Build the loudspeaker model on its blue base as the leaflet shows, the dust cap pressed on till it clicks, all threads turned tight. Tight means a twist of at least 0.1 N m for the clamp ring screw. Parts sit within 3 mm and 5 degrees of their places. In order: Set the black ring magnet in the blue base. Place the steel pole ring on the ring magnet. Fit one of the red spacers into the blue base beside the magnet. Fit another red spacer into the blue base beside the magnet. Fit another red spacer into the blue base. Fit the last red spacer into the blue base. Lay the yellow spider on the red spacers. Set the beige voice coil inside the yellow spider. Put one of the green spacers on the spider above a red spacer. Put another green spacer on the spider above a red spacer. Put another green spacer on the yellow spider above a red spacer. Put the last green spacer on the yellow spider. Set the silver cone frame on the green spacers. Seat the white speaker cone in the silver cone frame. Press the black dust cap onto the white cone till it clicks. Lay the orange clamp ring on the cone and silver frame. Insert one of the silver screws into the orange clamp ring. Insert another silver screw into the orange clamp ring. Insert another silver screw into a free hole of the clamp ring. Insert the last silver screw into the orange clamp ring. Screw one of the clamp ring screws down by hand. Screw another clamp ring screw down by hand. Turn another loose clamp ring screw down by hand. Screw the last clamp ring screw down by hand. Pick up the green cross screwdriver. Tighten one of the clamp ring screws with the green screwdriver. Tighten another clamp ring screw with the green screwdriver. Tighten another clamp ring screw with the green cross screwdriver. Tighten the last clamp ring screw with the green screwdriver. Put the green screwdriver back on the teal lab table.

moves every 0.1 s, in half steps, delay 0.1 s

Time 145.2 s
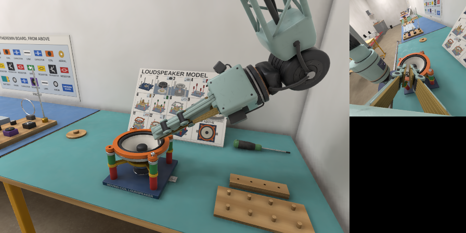C521 R492554360415550515538540583009e485429319

R388498490562488527500
R412500491549494521500
R448508493530496513500
R476512497515498507500
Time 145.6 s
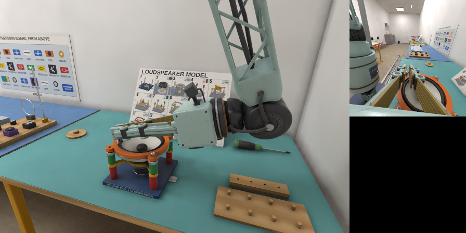C521 R466554358406522525526503597009e490434317

R494510499
hold
hold
hold
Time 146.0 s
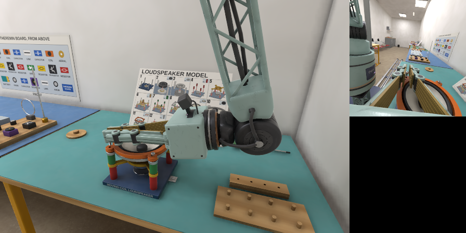C521 R465555358405519525525500597009e491436318

R498506500500500498500
R498512500502500498500
R500518500
R500520500
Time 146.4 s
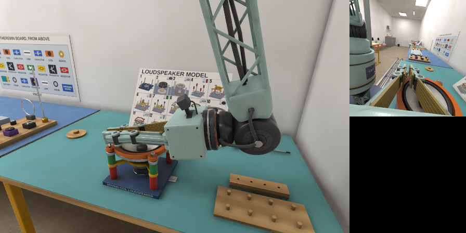C521 R465557358405519525525499597009e492437318

R500516500
R500510500
hold
hold
